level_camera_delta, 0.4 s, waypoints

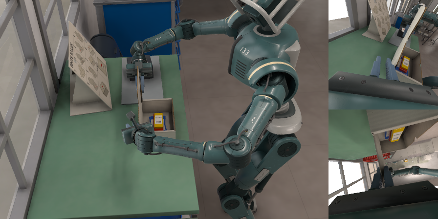R -135 1035 1393, 6 40 -91, 100 0 6, 7. L -159 1035 1162, -33 40 85, 93 -1 37, 15. Base. Camera 2044, -2 64 77, 100 3 0

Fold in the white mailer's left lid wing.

R500501500500500500501 L531500498499501501522 B500500500
